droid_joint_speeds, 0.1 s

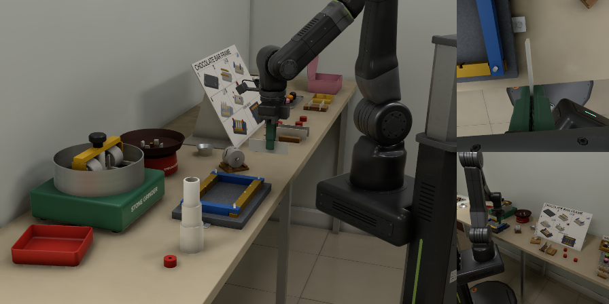R joints -70 14 118 -1 49 37, 224 248 119, 1 -1 -100, 55 -84 1, 2. Torso joints 408. Base. Camera -958 1314 639, 75 -58 -32, -61 -79 1

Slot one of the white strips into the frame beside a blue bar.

[-0.36, 0.43, -0.44, 0.00, 0.01, 0.36, 1.00, 0.000, 0.000, 0.000, 0.00]
